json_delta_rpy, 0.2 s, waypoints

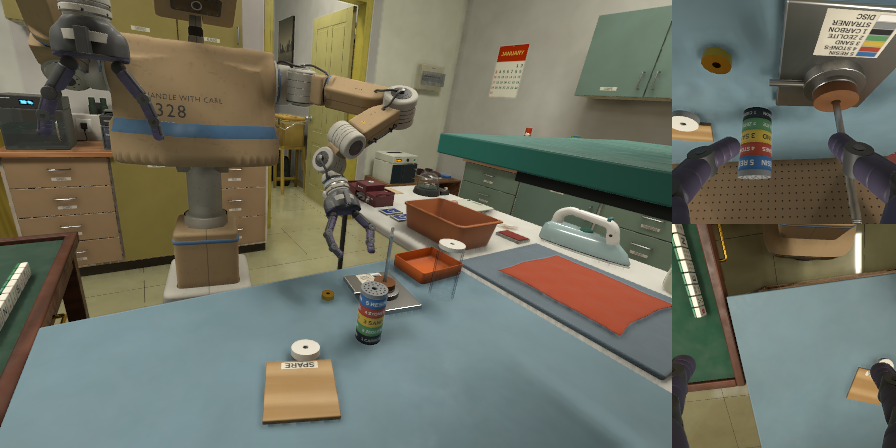R 436 -122 353, 0 0 -100, 0 100 0, 126, tips 0 -74 146, 0 74 147. L 422 329 108, 70 9 -71, -14 99 -1, 65, tips 0 41 146, 0 -41 147. Base. Camera 1049 39 425, -88 33 -35, 32 94 8

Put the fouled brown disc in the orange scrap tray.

{"right": {"position": {"x": -0.3, "y": 0.3, "z": 0.2}}, "left": {"position": {"x": -5.6, "y": 26.8, "z": -20.4}, "rotation": {"roll": 0.3, "pitch": 0.2, "yaw": 2.6}, "thumb": {"thumb_x": 0.0, "thumb_y": 1.0, "thumb_z": 0.0}, "index": {"index_x": 0.0, "index_y": -0.3, "index_z": 0.0}}, "base": {"forward": 0.0, "left": -0.1, "turn_left": 0.0}}
